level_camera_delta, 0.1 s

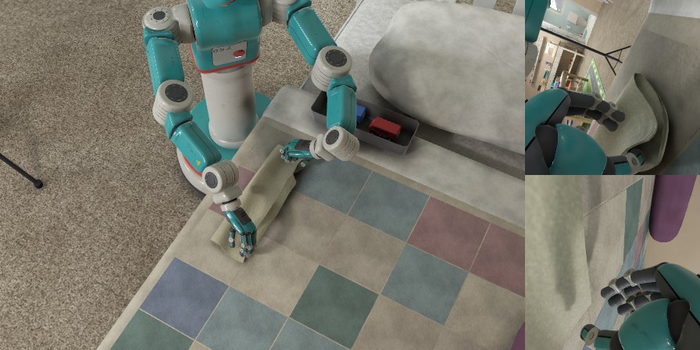R -108 1280 623, -27 79 -55, 86 -6 -51, 24, tips 10 14 82, 14 48 83, 3 48 83, -8 48 80, -18 49 72. L 15 1278 843, -26 96 -5, 85 20 -49, 24, tips 10 -14 82, 15 -48 83, 4 -48 82, -6 -27 43, -14 -26 39. Camera 1308, -4 85 53, 100 5 0

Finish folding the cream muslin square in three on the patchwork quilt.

R504496498496500494499t500500500i500500500m500500500r500500500l500500500 L505497497496500493499t500500500i500500500m500500500r500500500l501500500
